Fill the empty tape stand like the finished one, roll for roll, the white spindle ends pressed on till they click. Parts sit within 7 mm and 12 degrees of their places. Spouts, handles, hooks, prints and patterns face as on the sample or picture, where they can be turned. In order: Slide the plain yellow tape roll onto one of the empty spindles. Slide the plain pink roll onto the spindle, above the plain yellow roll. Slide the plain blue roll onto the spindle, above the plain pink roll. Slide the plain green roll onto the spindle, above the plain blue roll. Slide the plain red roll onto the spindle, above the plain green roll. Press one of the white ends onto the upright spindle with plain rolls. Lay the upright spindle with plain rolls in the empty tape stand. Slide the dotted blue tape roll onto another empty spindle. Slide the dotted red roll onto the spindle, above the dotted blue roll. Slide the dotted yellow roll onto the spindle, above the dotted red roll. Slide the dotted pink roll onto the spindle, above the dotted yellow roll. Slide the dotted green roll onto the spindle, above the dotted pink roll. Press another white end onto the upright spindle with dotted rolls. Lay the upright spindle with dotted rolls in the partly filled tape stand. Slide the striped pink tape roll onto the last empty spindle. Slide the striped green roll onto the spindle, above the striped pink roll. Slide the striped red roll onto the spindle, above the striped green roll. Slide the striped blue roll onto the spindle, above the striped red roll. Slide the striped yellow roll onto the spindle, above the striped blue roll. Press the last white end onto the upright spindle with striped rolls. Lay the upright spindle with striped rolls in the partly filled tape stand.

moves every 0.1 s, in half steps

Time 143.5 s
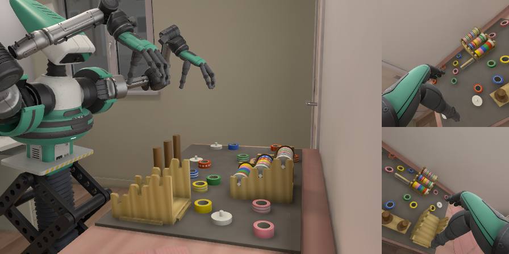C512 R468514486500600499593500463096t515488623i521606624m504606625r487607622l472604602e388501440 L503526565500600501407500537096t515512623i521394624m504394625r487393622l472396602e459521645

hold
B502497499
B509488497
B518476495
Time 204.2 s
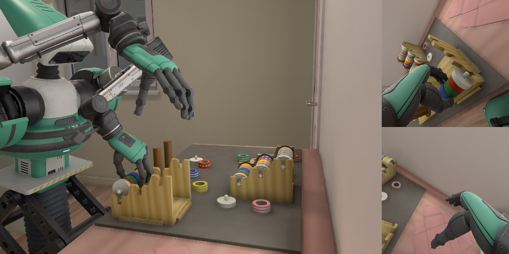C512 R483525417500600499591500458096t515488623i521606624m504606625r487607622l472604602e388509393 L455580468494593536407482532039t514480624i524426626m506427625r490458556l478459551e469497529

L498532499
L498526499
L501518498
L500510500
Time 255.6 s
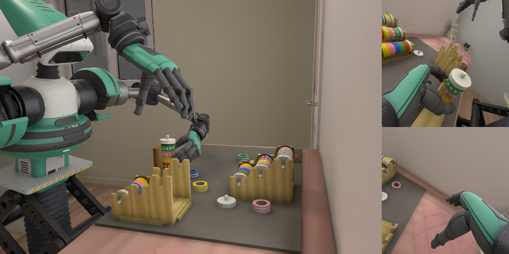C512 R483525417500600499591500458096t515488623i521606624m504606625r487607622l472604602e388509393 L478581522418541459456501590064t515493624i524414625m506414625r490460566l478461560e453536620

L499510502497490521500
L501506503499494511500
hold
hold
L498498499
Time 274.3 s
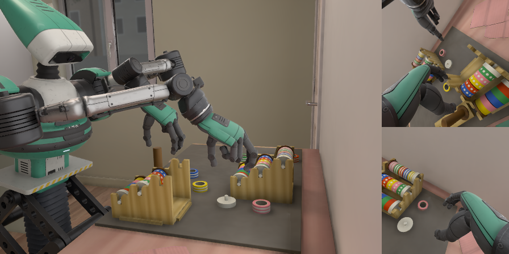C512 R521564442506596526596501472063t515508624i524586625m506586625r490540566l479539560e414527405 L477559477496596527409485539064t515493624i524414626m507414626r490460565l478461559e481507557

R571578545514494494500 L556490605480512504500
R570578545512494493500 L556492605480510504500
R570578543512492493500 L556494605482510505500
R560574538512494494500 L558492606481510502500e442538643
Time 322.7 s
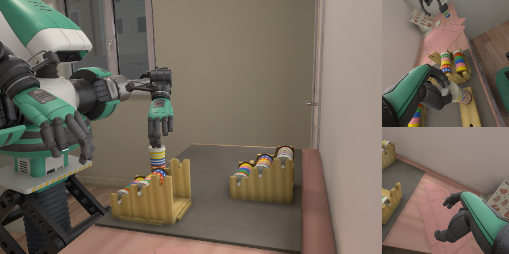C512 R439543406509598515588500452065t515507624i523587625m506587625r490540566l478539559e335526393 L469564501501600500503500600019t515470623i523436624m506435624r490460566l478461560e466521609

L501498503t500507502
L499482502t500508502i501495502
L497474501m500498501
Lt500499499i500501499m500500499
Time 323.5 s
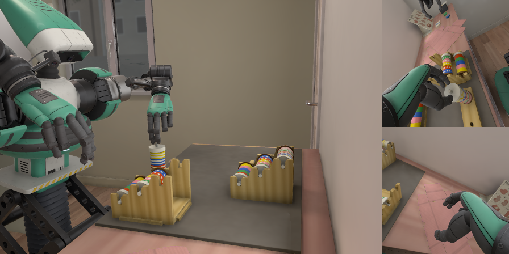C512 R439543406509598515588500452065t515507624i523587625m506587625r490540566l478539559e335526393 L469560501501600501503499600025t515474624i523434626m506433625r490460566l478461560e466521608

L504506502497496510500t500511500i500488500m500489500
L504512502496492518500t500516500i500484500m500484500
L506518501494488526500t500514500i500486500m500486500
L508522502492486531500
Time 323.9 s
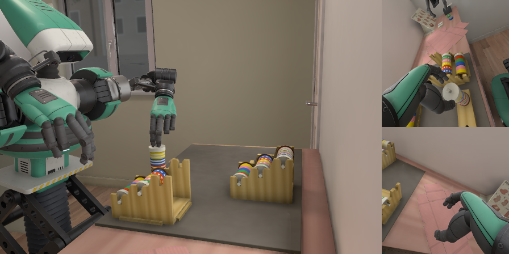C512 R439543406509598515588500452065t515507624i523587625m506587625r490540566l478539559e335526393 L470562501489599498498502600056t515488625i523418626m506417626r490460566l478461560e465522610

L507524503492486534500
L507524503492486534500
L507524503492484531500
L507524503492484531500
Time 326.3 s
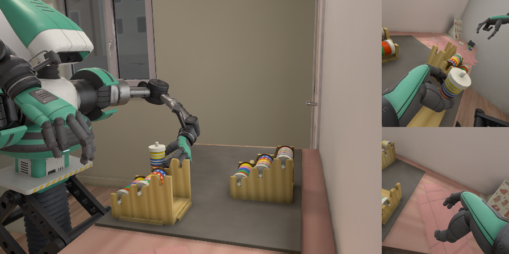C512 R439543406509598515588500452065t515507624i523587625m506587625r490540566l478539559e335527393 L470582501422548459453499588042t515482625i524425626m506425626r490460566l478461560e461535614

L500496500t500500499i500501499m500501499
L500474500t501488497i499505498m500506497r500500499l501500499
L499450497t502475493i499510497m500511496r500500497l501500497
L502434483510496494500t503468490i499515496m499515495
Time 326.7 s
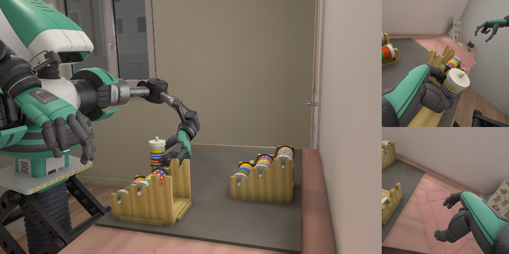C512 R439543406509598515588500452065t515507624i523587625m506587625r490540566l478539559e335527393 L471576501423548459453498588039t515481624i524427625m506427625r490460564l479461558e460534615

L506432469520494485500t503469491i499515497r500500497l501500497
L509438458527490480500t503469491i498516496m499516495r500500497l501500498
L509446453530490479500r500500497l500500498
L510448452530488479500r500500497l500500498
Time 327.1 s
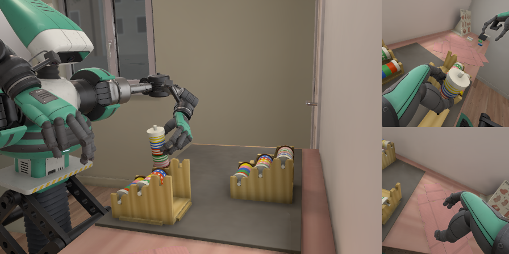C512 R439543406509598515588500452065t515507624i523587625m506587625r490540566l478539559e335527393 L473566494432564465447490584038t515480624i523427625m506427625r490460561l479461555e464528611

L509450453530488479500e538446454
L509450453528486478500r500499497l500499498
L509452453531488477500
L507450452530488479500
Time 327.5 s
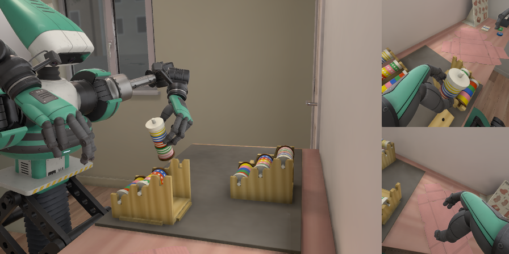C512 R439543406509598515588500452065t515507624i523587625m506587625r490540566l478539559e335527393 L476555483448582477437481575038t515480624i523427625m506427625r490459558l479460553e471516600

L507452452530488479500r499499498l500499498
L507454452530488479500
L508454451531488477500
L508454451531488477500r500498499l500499499
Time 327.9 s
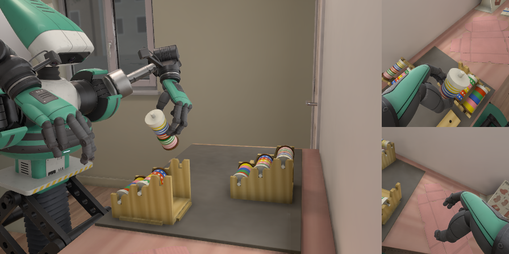C512 R439543406509598515588500452065t515507624i523587625m506587625r490540566l478539559e335527393 L478546474463593493427476564038t515480624i523427625m506427625r490458556l478459551e475502582

L507454452530488479500e490430404
L507456452528490478500e482434405
L507460452528490478500
L507478457531488477500
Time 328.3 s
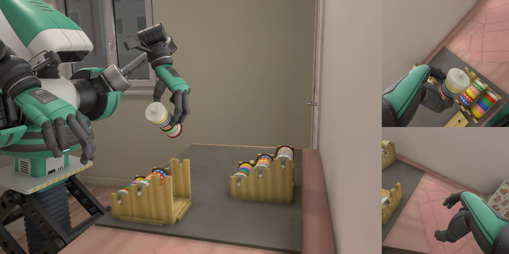C512 R439543406509598515588500452065t515507624i523587625m506587625r490540566l478539559e335526393 L481538465478597511419475553038t515480624i523427625m506427625r490457555l478458550e472489562

L508492460531488477500
L507516463530488479500
L504540469530488479500
L502568477528490478500e475504417
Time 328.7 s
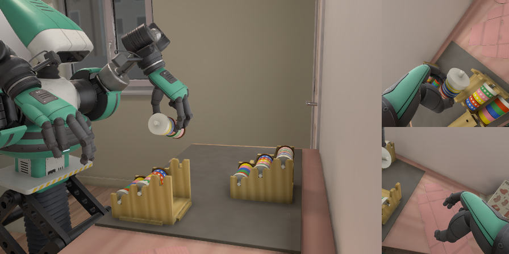C512 R439543405509598515588500452065t515507624i523587625m506587625r490540566l478539559e335526393 L482541459489595528412478542038t515480624i523427625m506427625r490457555l478458550e467485542

L501586485527490480500e479514423
L501580494521492484500e486518442
L500560496512496488500e492518461
L500534500505498494500e497510483
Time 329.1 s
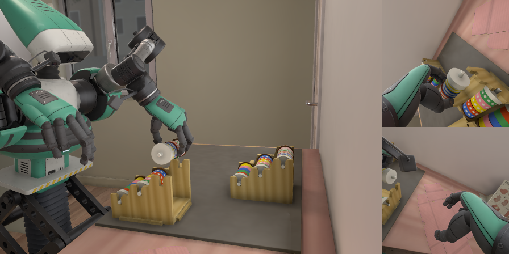C512 R439543405509598515588500452065t515507624i523587625m506587625r490540566l478539559e335527393 L483557457499591542408483534038t515480624i523427625m506427625r490457555l478458550e463488530

hold
L499498502500500500500
hold
hold
hold
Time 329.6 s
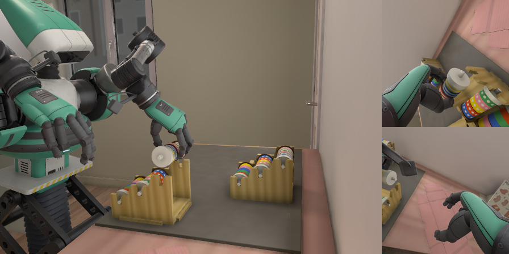C512 R439543405509598515588500452065t515507624i523587625m506587625r490540566l478539559e335527393 L483558458499590543407483533038t515480624i523427625m506427625r490457555l478458550e463489529

L500502500504500497500
L502508501508502497500e503512490
L500516500e510520489
L500520500503500499500e513522495
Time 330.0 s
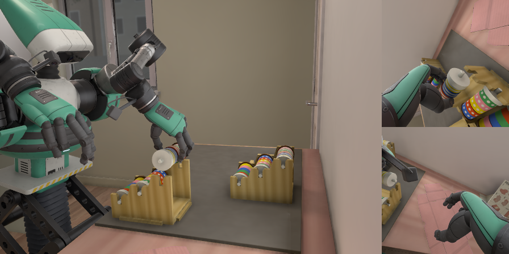C512 R439543405509598515588500452065t515507624i523587625m506587625r490540566l478539559e335526393 L483560458501589546407483534038t515480624i523427625m506427625r490457555l478458550e464491527

L501516503504500497500
L500512504505500498500
L499508502508500497500
L498514499508500497500e503520484
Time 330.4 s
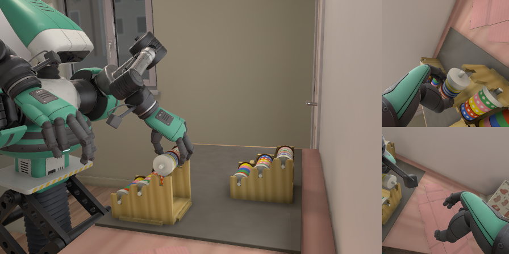C512 R439543406509598515588500452065t515507624i523587625m506587625r490540566l478539559e335526393 L483563458502586550407484533038t515480624i523427625m506427625r490457555l478458550e464493525

L499524497508500497500e510532485
L499532497507500499500e514540485
L499534497505500498500e515540492
L499530497e517542493
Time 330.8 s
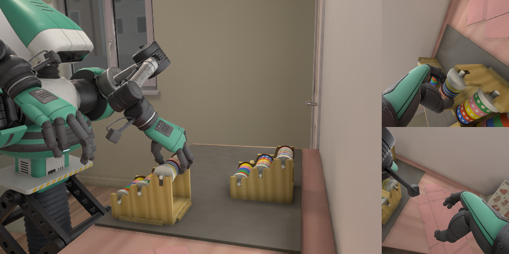C512 R439543405509598515588500452065t515507624i523587625m506587625r490540566l478539559e335526393 L483570458503584554407483532038t515480624i523427625m506427625r490457555l478458550e467500523

L498528499e514534498
L500518500e511524501
L500510500
hold
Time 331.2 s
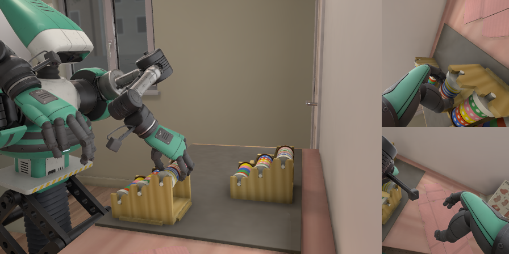C512 R439543405509598515588500452065t515507624i523587625m506587625r490540566l478539559e335527393 L483573457504584554407483532038t515480624i523427625m506427625r490457555l478458550e469506522

R500498500
hold
L499500502t502476494i499512498m500511497
L499498502t500492498i500504499m500504499
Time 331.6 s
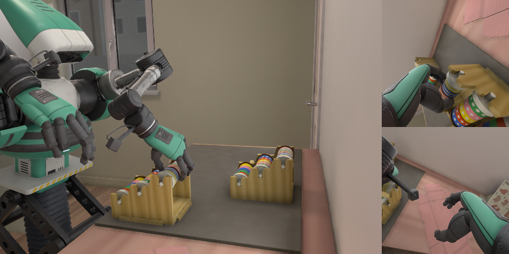C512 R439543405509598515588500452065t515507624i523587625m506587625r490540566l478539559e335527393 L483573458504584554407483532039t515481624i523427625m506427625r490457555l478458550e469506522

Lt500501500i500499500m500499500e505508503
L500496500t500501500i500499500m500499500e508514502
L500496500t500501500i500498500m500498500e507516503
Lt500501500i500498500m500498500
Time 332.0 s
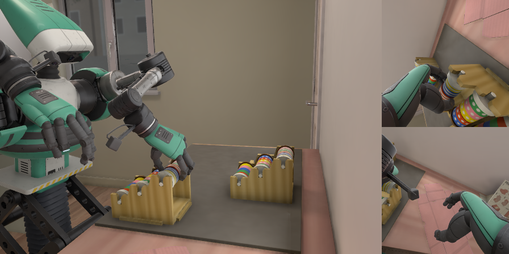C512 R439543405509598515588500452065t515507624i523587625m506587625r490540566l478539559e335527393 L483572457503584554407484532044t515483624i524425625m506425625r490457555l478458550e470508523

L500492500t500506500i500494500m500495500r500501501l500501501
L499474502t500510500i500489500m500490500r500501502l501503503
L499450502i500491500m500491500r500502506l500501504e492470507
L497424501r500501504l501501506e486456506
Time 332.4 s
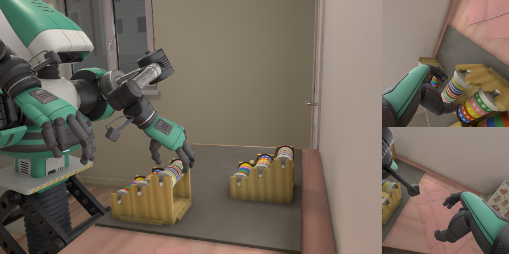C512 R439543405509598515588500452065t515507624i523587625m506587625r490540566l478539559e335527393 L483568458504584554407483532061t515491624i524415625m506416625r490458558l478460553e470506523

L492406503r500501507e484452510
L476400508r500501505l501501504e485454513
L457408515r500501503e478446514
L437424521r500500502e465432517
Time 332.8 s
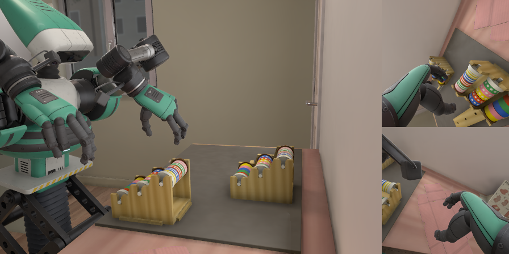C512 R439543405509598515588500452065t515507624i523587625m506587625r490540566l478539559e335526393 L477546460504584553407484532064t515493624i524414625m506414625r490460565l479461559e466495526

L426442524l500500501e458430518
L431464523e462442515
L447480517e476466508
L473492509e489486504
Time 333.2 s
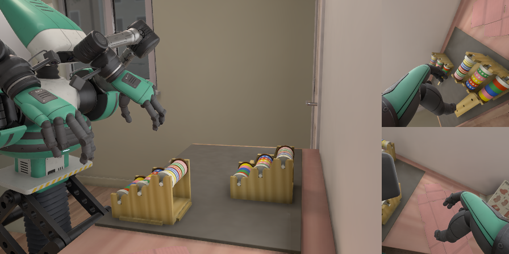C512 R439543405509598515588500452065t515507624i523587625m506587625r490540566l478539559e335526393 L464540464504584554407484532064t515493624i524414625m506414625r490460566l479461559e459484529

L491500505
Lt500499500
hold
L500498500
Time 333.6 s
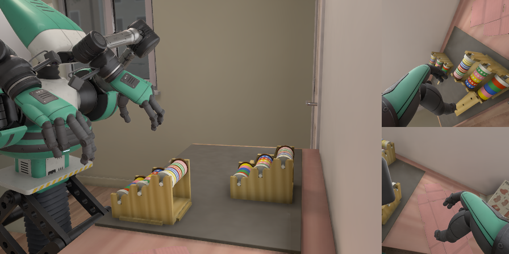C512 R439543405509598515588500452065t515507624i523587625m506587625r490540566l478539559e335527393 L464540464504584554407484532064t515493624i524414625m506414625r490460566l479461560e459483529

hold
hold
hold
hold
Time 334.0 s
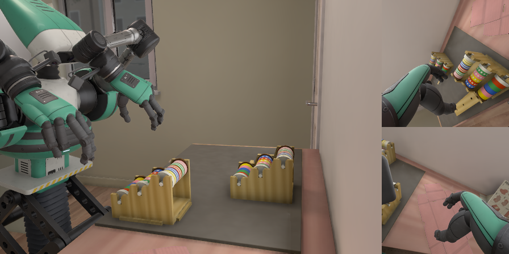C512 R439543405509598515588500452065t515507624i523587625m506587625r490540566l478539559e335527393 L464540464503584554407484532064t515493624i524414625m506414625r490460566l479461560e459483529

hold
hold
hold
hold
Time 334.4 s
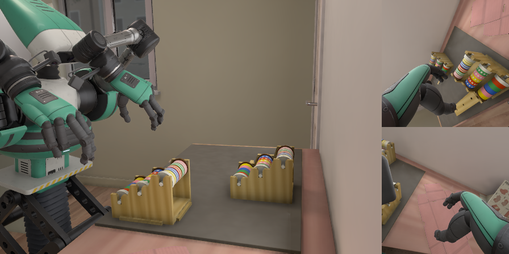C512 R439543405509598515588500452065t515507624i523587625m506587625r490540566l478539559e335527393 L464540464503584554407484532064t515493624i524414625m506414625r490460566l479461560e459483529

done
